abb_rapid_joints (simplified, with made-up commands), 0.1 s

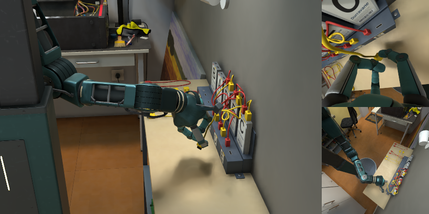R joints 119 17 79 61 -61 107, -40 -503 78, 17 -44 -88, -44 77 -47, 17, tips 0 15 119, 15 9 151, -15 9 151. Torso joints 720. Base. Camera -957 -283 688, 87 -10 -48, -11 -99 0
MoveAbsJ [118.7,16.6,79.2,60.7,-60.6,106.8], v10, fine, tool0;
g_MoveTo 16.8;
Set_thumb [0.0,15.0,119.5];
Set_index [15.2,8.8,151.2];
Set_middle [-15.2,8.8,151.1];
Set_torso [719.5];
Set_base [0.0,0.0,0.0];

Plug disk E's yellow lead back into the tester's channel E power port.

MoveAbsJ [120.1,15.3,78.1,70.6,-54.1,100.2], v400, fine, tool0;
g_MoveTo 2.1;
Set_thumb [0.0,15.2,119.3];
Set_index [-6.2,-3.9,137.9];
Set_middle [6.2,-3.9,138.1];
Set_base [0.3,0.0,0.0];
